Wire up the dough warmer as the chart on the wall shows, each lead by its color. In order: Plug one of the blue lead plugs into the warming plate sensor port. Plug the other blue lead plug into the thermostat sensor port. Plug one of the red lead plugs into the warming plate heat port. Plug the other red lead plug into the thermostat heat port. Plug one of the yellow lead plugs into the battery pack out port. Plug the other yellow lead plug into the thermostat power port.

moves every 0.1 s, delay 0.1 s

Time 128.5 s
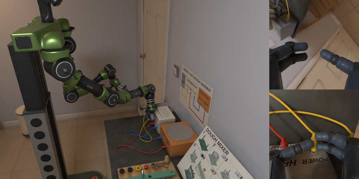C527 R527727579496599510472489595002t500491626i512510631m488510630e459654534 L478699633563576488445556562023t500520629i512480631m488480630e380681597

hold
hold
hold
R499498499
R496498498
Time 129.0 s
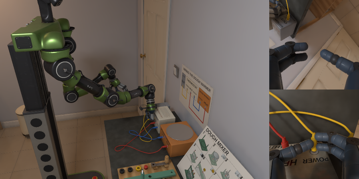C527 R527727578496599510472489595002t500491626i512509630m488510630e459654534 L478699633563576488445556562023t500520629i512480631m488480630e380681597

R492498497
R486498496t500507497i500493497m500491496
R476498495500498499500t500506497i500495497m500492496
R468497493500495499500t500505498i500495498m500493497
R465497493499490499500m500493496
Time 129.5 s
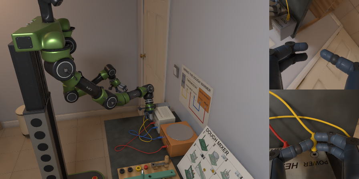C527 R524727578496599510472489595002t500490626i512509630m488510630e455658532 L478699633563576488445556562023t500520629i512480631m488480630e380681597

R467498493498485499500
R471499494497480498500t500507496i500494497m500492496
R475501495497477498500t500506497i500495497m500493496
R478501496497476497500
R480502496497476497500
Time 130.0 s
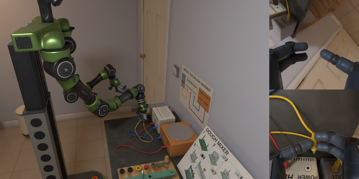C527 R511726575497600507452492587002t500490627i512509631m488510631e443668526 L478699633563576488445556562023t500520629i512480631m488480630e380681597

R481503496498477497500
R483504497498478498500
R485506497498479498500
R487507498498481498500
R488509497498484498500
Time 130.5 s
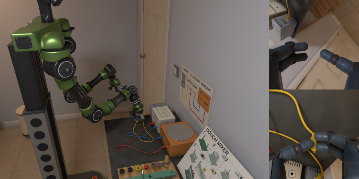C527 R503728574498600503426497568002t500490627i512509631m488510631e434673520 L478699633563576488445556562023t500520629i512480631m488480630e380681597

R489511497498487498500
R491514498499491499500
R494515499
R496511499
R498506499
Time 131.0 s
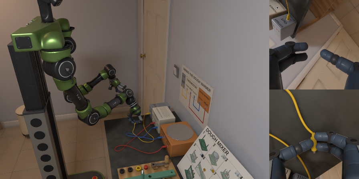C527 R500732574500600500416500554002t500490627i512509631m488510631e429676517 L478699633563576488445556562023t500520629i512480631m488480630e380681597

hold
Rt500506496i500496498
hold
hold
Rt500503498i500498499m500496498
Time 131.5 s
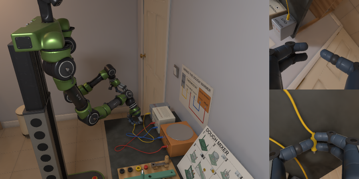C527 R499734574500600500416500554002t500490627i512509631m488510631e429676517 L478699633563576488445556562023t500520629i512480631m488480630e380681597

Rt500500501i500499500m500499500
Rt500498500i500502500m500502500
Rt500497500i500503500m500503500
Rt500496500i500505500m500505500
Rt500492501i500510500m500508500
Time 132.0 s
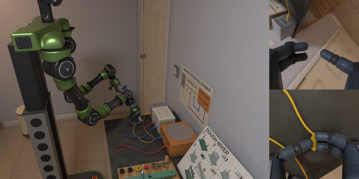C527 R499734574500600500416500554004t500489627i512509631m488510631e429676517 L478699633563576488445556562023t500520629i512480631m488480630e380681597

hold
Rt500495502i500506499
Rt500497501
Rt500498501
hold
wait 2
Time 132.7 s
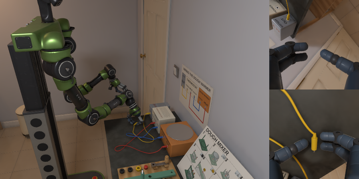C527 R499734574500600500416500554023t500480629i512519630m488519631e429676517 L478699633563576488445556562023t500520629i512480631m488480630e380681597

R499501499
hold
hold
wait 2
R499500500500507500500
R499501501500512500500
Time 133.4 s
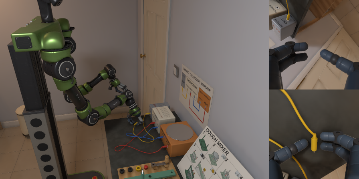C527 R499735574500600500416500554023t500480629i512519630m488519631e429676517 L478699633563576488445556562023t500520629i512480631m488480630e380681597

R499504501500512500500
R500508500
R499508499
R499507499500501500500t500499501
Rt500499502
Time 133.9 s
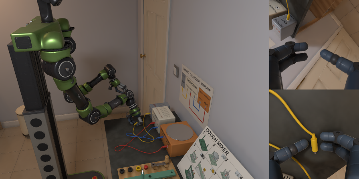C527 R499736574501600500423500563022t500480628i512519630m488519630e431675519 L478699633563576488445556562023t500520629i512480631m488480630e380681597

Rt500499503
Rt500500501i500499500m500499500
Rt500503500i500497499m500497499
Rt500506498i500494498m500494498
Rt500510495i500491496m500491496
R498502499t500509496i500492497m500492497
R498494499t500507497i500493498m500493498
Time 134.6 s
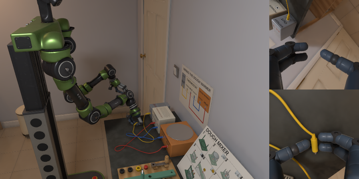C527 R499736574501600500423500564012t500486625i512515628m488514628e431675519 L478699633563576488445556562023t500520629i512480631m488480630e380681597

R499483499500501500500t500505499i500495500m500494500
R501472499500504500500t500506498i500495499m500494499
R507465501502510499500i500494499m500493498
R515462505504518498500t500507497
R524466507506525499500i500493498m500493497
